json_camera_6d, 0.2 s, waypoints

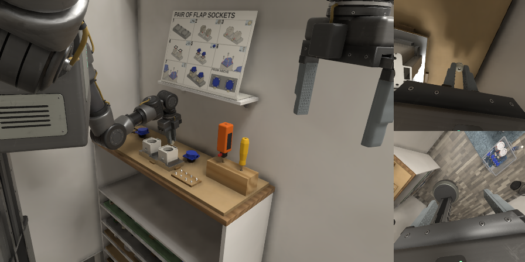R 175 -16 359, -5 93 35, 32 35 -88, 110. L -119 41 1317, 5 85 52, 64 -42 64, 17. Base. Camera 570, 5 -93 -35
{"right": {"position": [0.175, -0.016, 0.359], "rotation": [0.946, -0.068, 0.316, 0.319, 0.348, -0.881], "gripper": 0.110}, "left": {"position": [-0.119, 0.041, 1.317], "rotation": [-0.765, -0.302, 0.569, 0.643, -0.422, 0.639], "gripper": 0.017}, "base": [0.000, 0.000, 0.000]}

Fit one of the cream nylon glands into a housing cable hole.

{"right": {"position": [0.174, -0.016, 0.357], "rotation": [0.946, -0.070, 0.316, 0.320, 0.349, -0.881], "gripper": 0.110}, "left": {"position": [-0.119, 0.045, 1.260], "rotation": [-0.826, -0.208, 0.524, 0.505, -0.688, 0.522], "gripper": 0.000}, "base": [0.000, 0.000, -0.001]}
